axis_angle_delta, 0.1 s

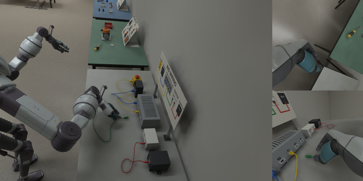R 706 -427 859, 66 -23 -71, -31 -95 2, 8, tips 22 38 154, 24 79 155, 9 54 93. L 669 432 966, 67 -64 -37, 0 -50 86, 10, tips 22 -36 153, 23 -80 155, 9 -54 93. Base. Camera 168 -1133 1885, 52 55 -65, 79 -60 14

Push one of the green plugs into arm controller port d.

right position: 0.4 -0.3 -1.2; rotation: 0.15 -0.51 -0.85 4.7; gripper: 0.8; thumb: 0.0 0.0 0.0; index: 0.0 0.0 0.0; middle: 0.0 0.0 0.0
left position: 0.0 0.0 0.0; rotation: -0.46 -0.89 -0.05 0.1; gripper: 1.1; thumb: 0.0 0.0 0.0; index: 0.0 0.0 0.0; middle: 0.0 0.0 0.0
base: 0.0 0.0 0.0
